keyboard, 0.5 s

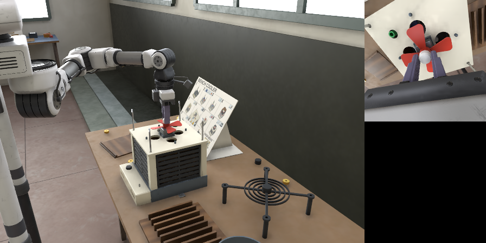R -69 460 1098, 0 100 1, 25 1 -97, 25. Base. Camera 725, -1 40 92, 100 2 0

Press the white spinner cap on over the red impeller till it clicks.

> f5 z15
